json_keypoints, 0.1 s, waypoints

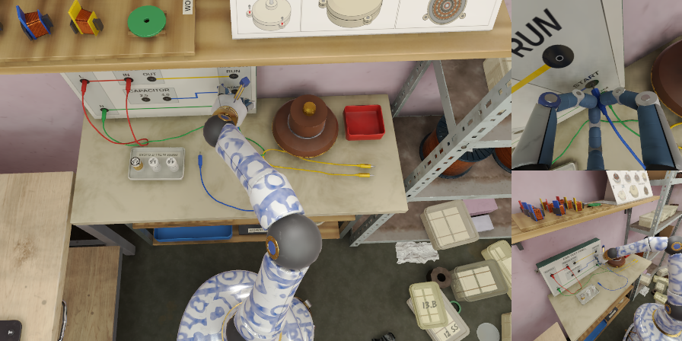R 658 -31 132, 71 -17 -68, -68 -43 -60, 7, tips 0 -9 132, 12 7 134, -12 3 134. Base. Camera 55 -16 1129, 36 -4 -93, -13 -99 -1
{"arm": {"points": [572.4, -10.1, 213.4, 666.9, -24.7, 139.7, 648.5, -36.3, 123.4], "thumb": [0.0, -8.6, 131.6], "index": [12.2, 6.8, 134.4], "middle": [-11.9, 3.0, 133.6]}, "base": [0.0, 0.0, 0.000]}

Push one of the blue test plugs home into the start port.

{"arm": {"points": [576.3, -10.6, 214.2, 668.5, -26.7, 138.3, 654.9, -35.3, 126.3], "thumb": [0.0, -9.8, 132.8], "index": [8.1, 4.6, 133.0], "middle": [-7.9, 5.0, 131.6]}, "base": [0.1, 0.1, 0.000]}
